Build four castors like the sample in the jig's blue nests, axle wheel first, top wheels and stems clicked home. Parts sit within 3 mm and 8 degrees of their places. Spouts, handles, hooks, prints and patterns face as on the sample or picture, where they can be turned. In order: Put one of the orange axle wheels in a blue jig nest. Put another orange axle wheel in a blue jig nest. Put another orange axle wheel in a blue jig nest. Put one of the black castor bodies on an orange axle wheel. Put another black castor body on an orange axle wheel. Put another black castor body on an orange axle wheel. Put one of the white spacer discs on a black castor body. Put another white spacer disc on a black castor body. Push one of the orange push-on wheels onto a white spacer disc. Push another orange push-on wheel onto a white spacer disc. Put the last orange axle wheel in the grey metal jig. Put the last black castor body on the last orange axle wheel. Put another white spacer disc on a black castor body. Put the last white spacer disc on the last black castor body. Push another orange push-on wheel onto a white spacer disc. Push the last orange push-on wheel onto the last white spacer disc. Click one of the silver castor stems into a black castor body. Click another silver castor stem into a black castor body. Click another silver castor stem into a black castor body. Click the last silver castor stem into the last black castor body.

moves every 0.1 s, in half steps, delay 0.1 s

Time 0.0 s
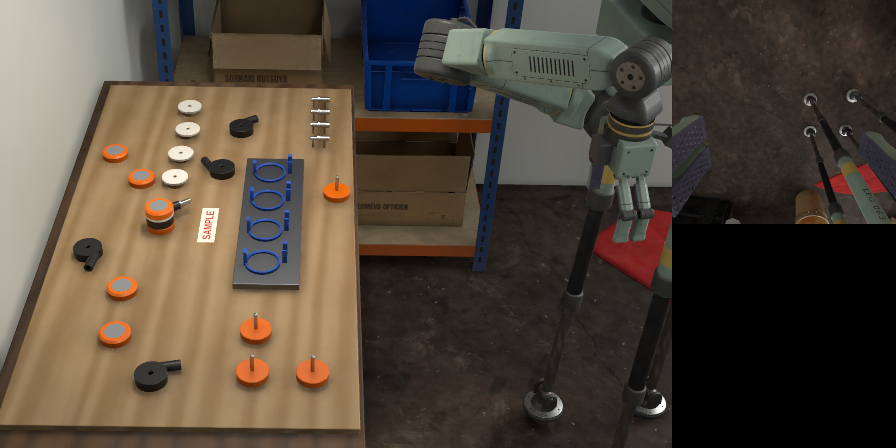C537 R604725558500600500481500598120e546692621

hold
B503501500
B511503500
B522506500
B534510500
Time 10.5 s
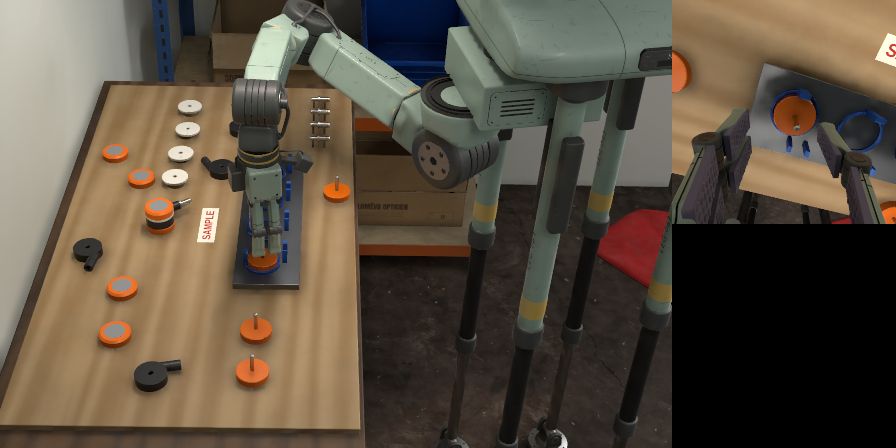C537 R471753578500600500470500595059e484708666

R499500386
R501500387
R501500387e465480394
R500500385497498501500e471486390
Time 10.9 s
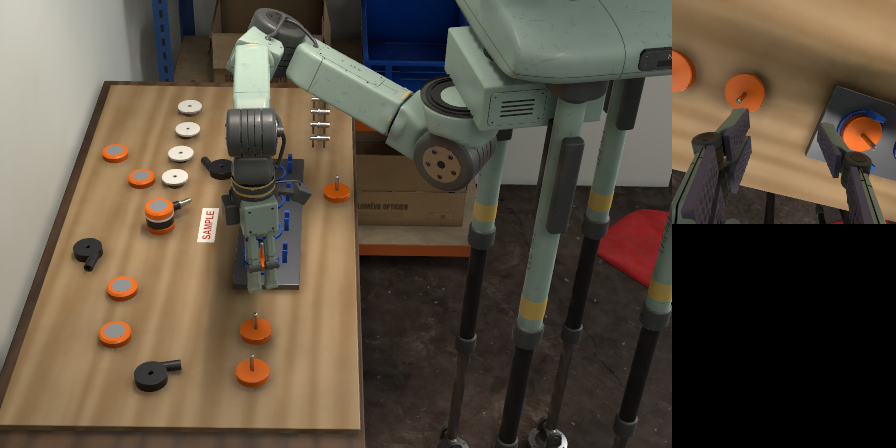C537 R471752555500600501470499595059e472702644

R499504386e478490389
R498512393
R499522406
R499530437
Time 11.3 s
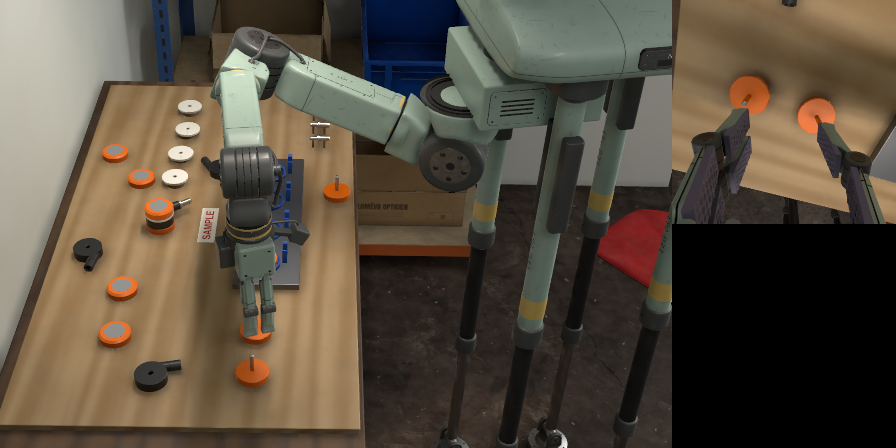C537 R471753531500600500469500595059e467700621

R500530469
R498520490
hold
hold
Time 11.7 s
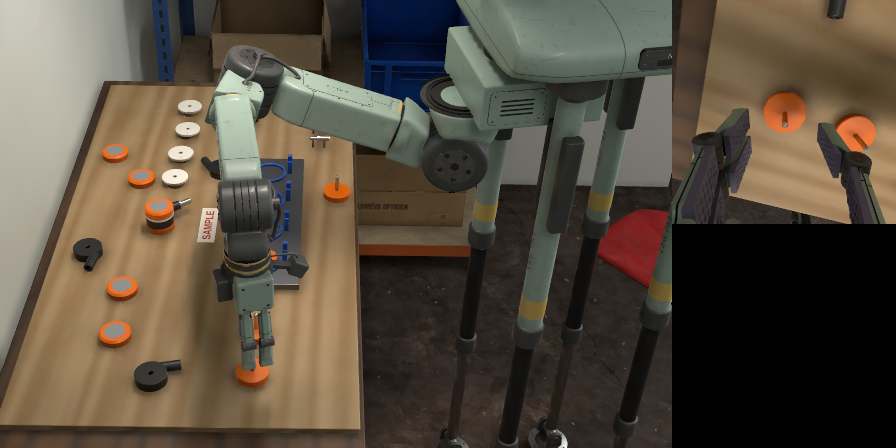C537 R471758522500600500469500595059e466703612

hold
R500512500
R502526501
R501544503
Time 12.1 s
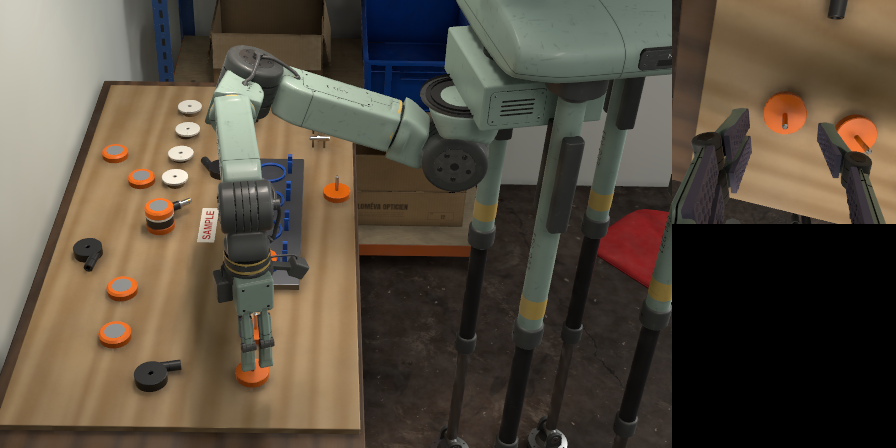C537 R471759522500600500469500595059e466703612

R501554503
R500546500
R501530498
R500514500
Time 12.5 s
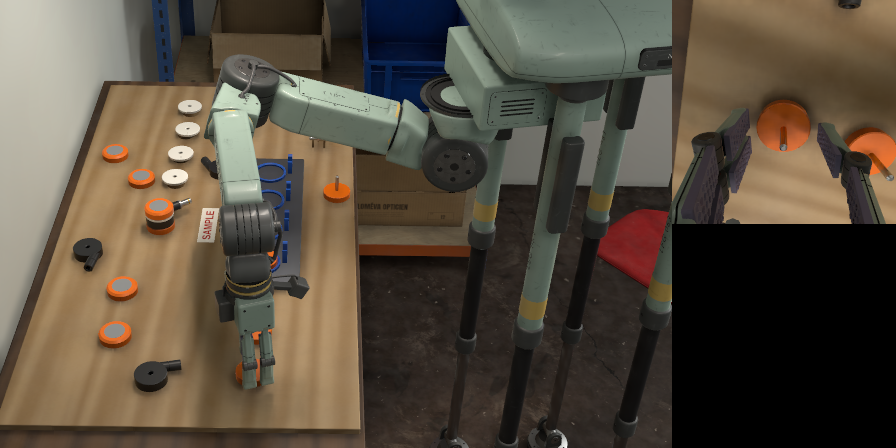C537 R471769522500600500469500595059e464708613

hold
hold
R500498500500500500484
hold
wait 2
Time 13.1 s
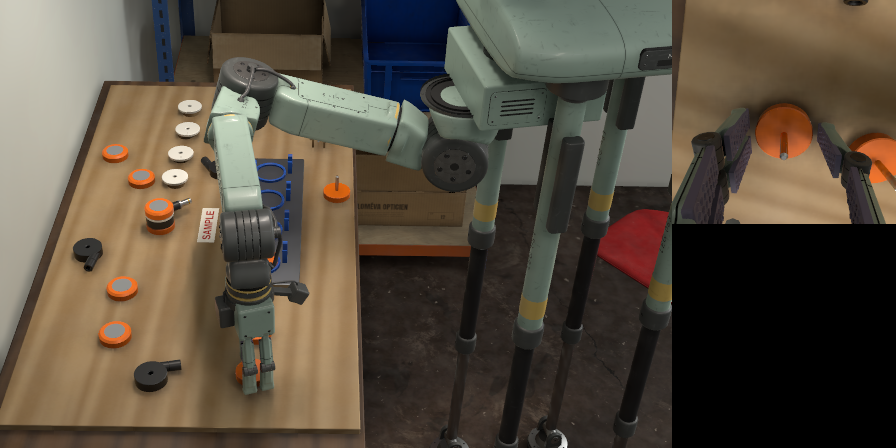C537 R471771522500600500469500595059e464708613

hold
hold
hold
hold
hold
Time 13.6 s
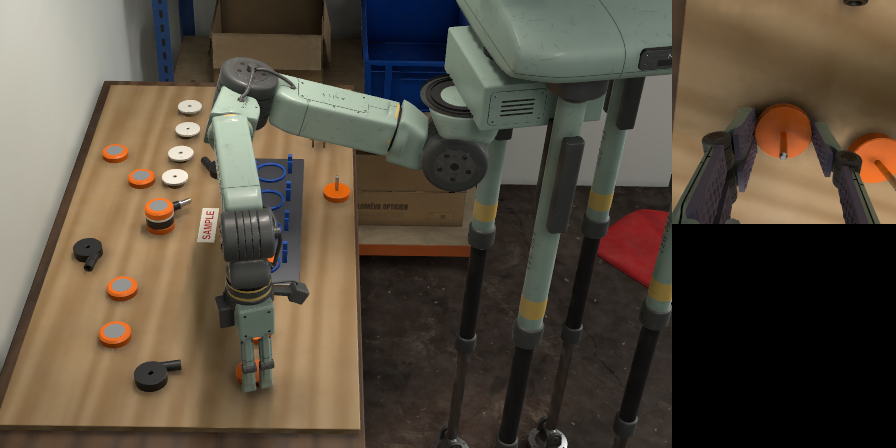C537 R471771522500600500469500595049e464708613

hold
hold
hold
R500486500
R501468503
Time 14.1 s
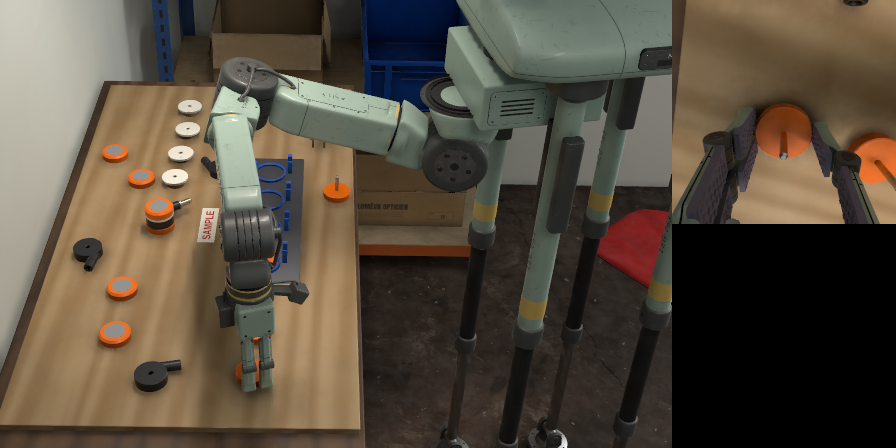C537 R471771522500600500469500595048e464708613

R500438509
R500420522
R501426558
R499450595
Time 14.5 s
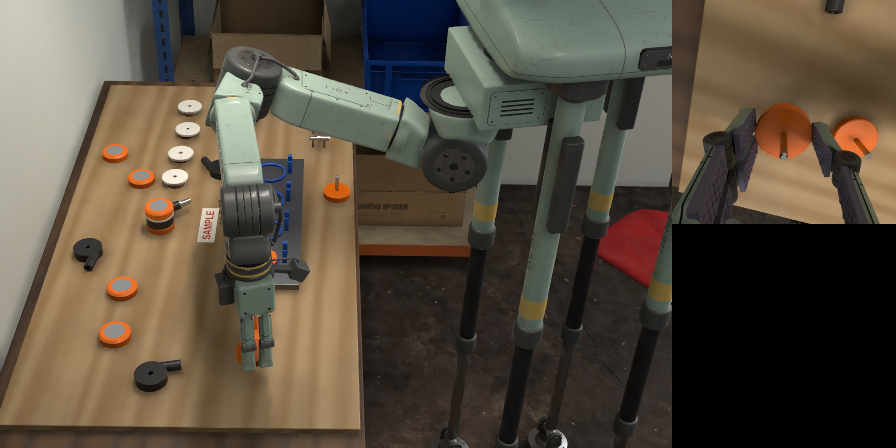C537 R471759524500600499469500595048e466703615

R498476619
R499492626
R500500629
R500502629
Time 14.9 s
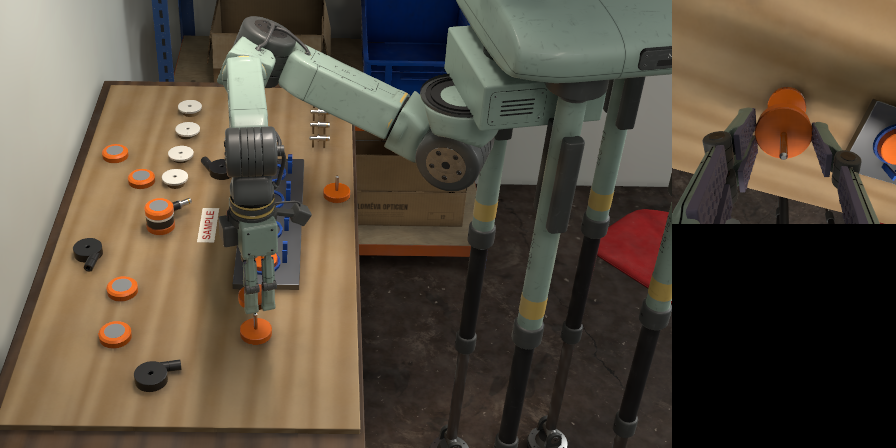C537 R471752547499600499469501595048e471701638

R500502629
R500502629e567522614
R500502629
R500502629e592514604
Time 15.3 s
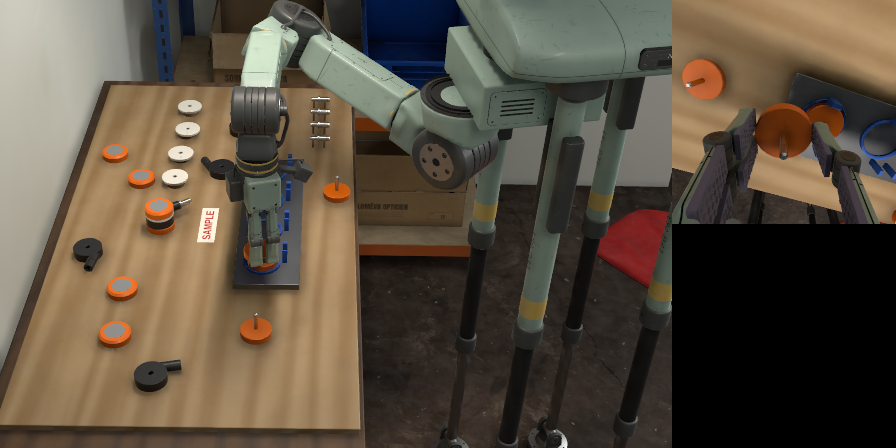C537 R471752575499600499469501595048e482706664

R499502617e599498590
R501502605e589504569
R500500578e565510549
R499500548e544498528
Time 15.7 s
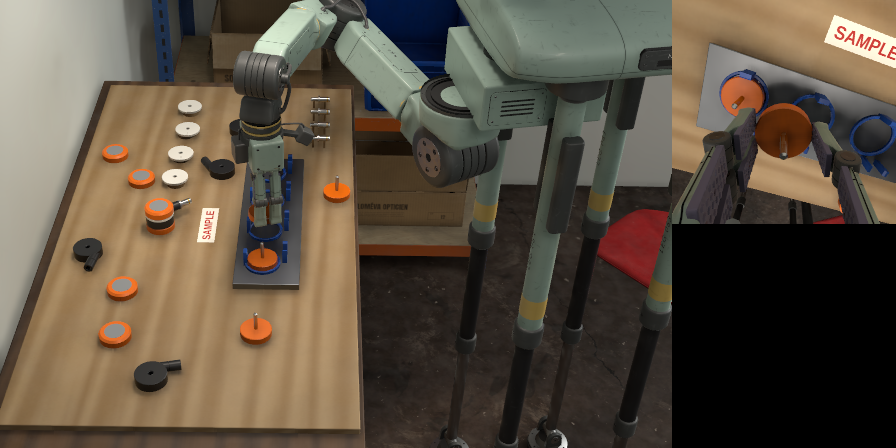C537 R471752600500600499469501595048e502709684

R500500522e525488512
hold
hold
hold
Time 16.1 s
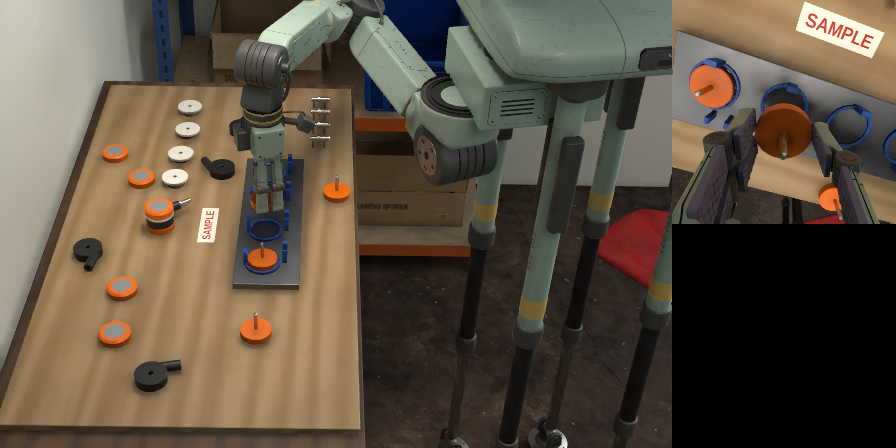C537 R472752606500600500469500595048e508708687

R500512500
R500524500
R500540500
R502550501
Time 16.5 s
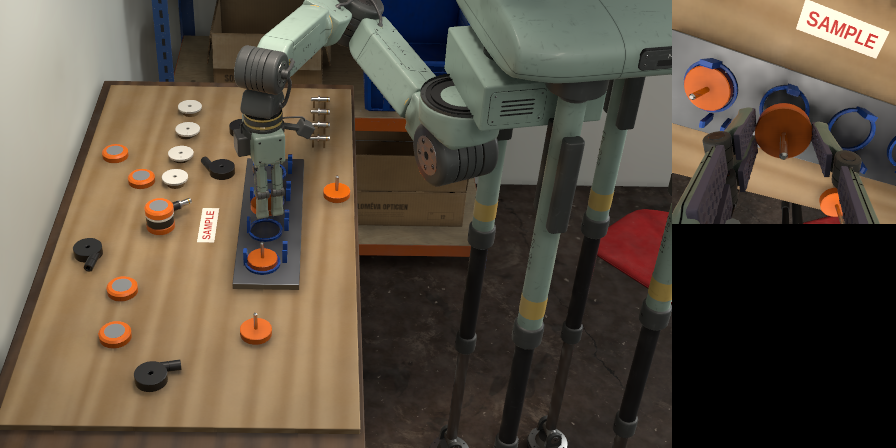C537 R472756606500600500469500595048e508709688

R500550500
R498540499
R498528499
R500518500
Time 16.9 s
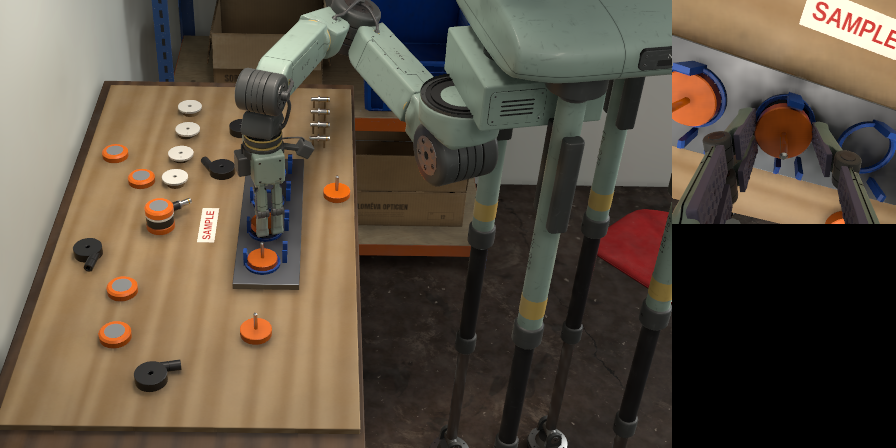C537 R471766606500600500469500595048e508714689

R500508500
hold
hold
R500500500
R500500500500500500511
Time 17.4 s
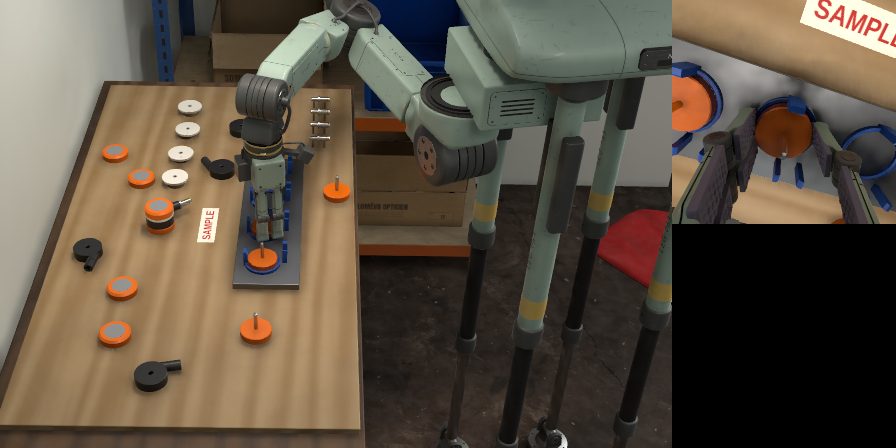C537 R471767606500600500469500595048e508716689

hold
hold
hold
R500498500
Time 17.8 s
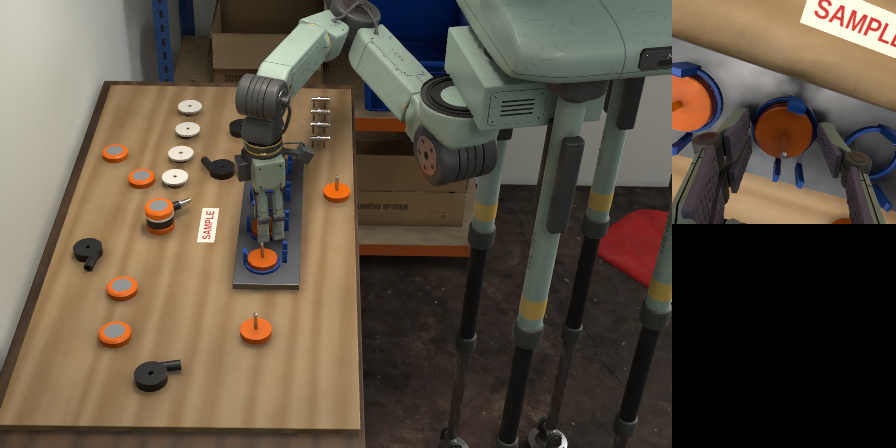C537 R471767606500600500469500595059e508716689

R500486500
R500468500
R500440491
R500424478
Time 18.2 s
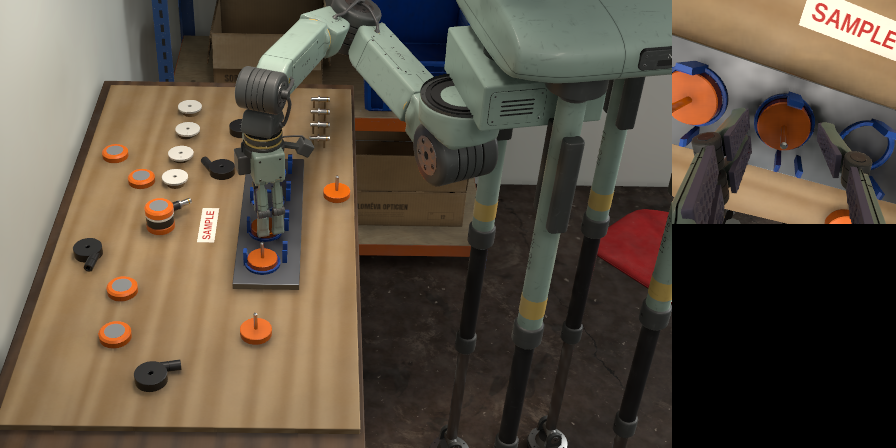C537 R471763606500600500469500595059e508714689

R499442442e458448458
R500472407e432450434
R499494391e421458420
R498498388
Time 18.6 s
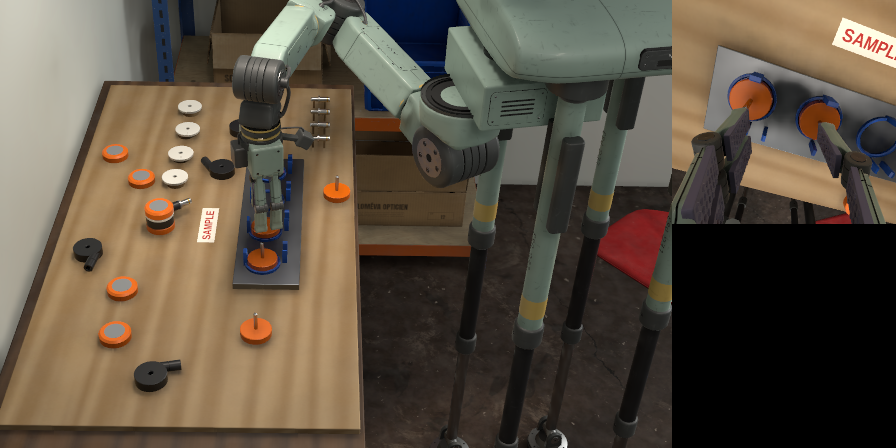C537 R471752591500600500469500595059e499704680

R500500389
R499500386e425494402
R500500389e426512400
R501504387
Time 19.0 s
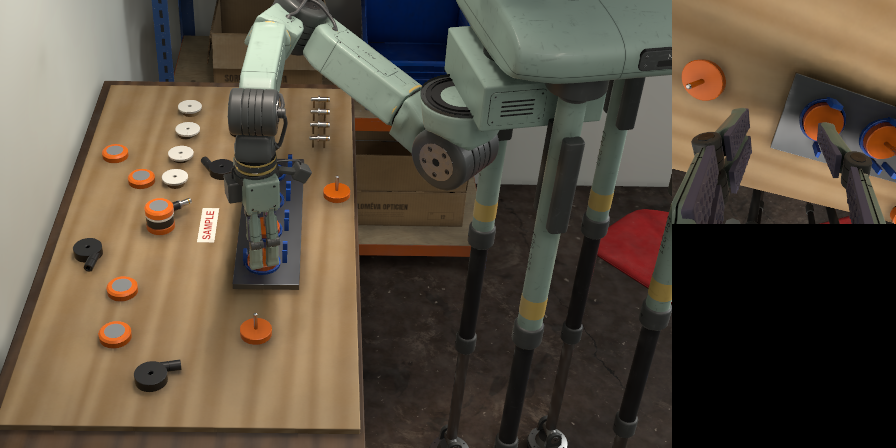C537 R471752568500600500469500595059e483699660

R499512395
R500522404
R499530437
R500530471
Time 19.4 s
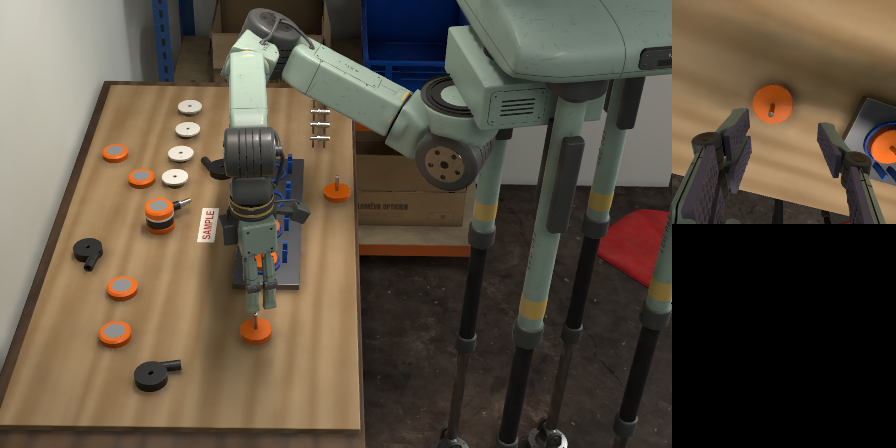C537 R471755546500600500469500595059e471699638

R499518493
hold
hold
hold
R499512502
